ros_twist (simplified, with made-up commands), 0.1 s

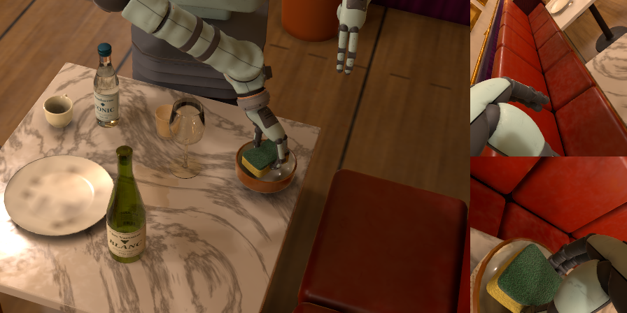R 470 182 744, 2 -6 -100, 68 73 -3, 41, tips 13 12 105, 18 66 106, 4 67 106. L 483 285 1036, 0 0 -100, -100 0 0, 81, tips 13 10 103, 18 -89 104, 3 -90 105. Camera 1613 111 1869, -71 0 -71, -7 99 8

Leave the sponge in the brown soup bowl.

right_twist: {linear: {x: 0.004, y: -0.001, z: -0.081}, angular: {x: 0.00, y: 0.00, z: 0.00}}
right_gripper: {position: 0.026}
right_thumb: {thumb_x: 0.000, thumb_y: 0.000, thumb_z: 0.000}
right_index: {index_x: 0.000, index_y: 0.000, index_z: 0.000}
right_middle: {middle_x: 0.000, middle_y: 0.000, middle_z: 0.000}
left_twist: {linear: {x: 0.000, y: 0.000, z: 0.000}, angular: {x: 0.00, y: 0.00, z: 0.00}}
left_gripper: {position: 0.081}
left_thumb: {thumb_x: 0.000, thumb_y: 0.000, thumb_z: 0.000}
left_index: {index_x: 0.000, index_y: 0.000, index_z: 0.000}
left_middle: {middle_x: 0.000, middle_y: 0.000, middle_z: 0.000}
